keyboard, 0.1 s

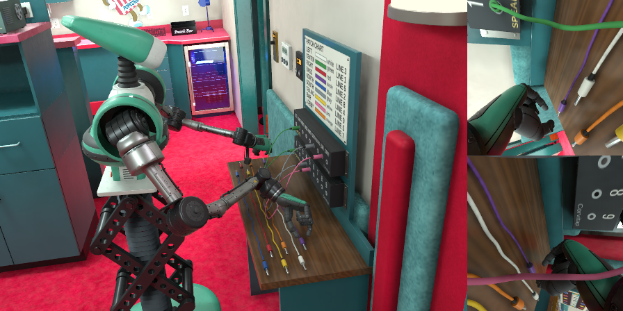R 161 800 1115, 9 70 -71, 99 0 13, 12, tips 15 28 124, 15 66 126, 6 43 74, -10 41 66, -22 39 59. L 69 787 1726, -7 70 71, -100 0 -10, 11, tips 16 -28 124, 15 -66 125, 7 -43 74, -10 -40 66, -21 -39 60. Base. Camera 1638, -3 41 91, 100 8 0

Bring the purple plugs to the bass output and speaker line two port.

L> d3 f4 q1 x1
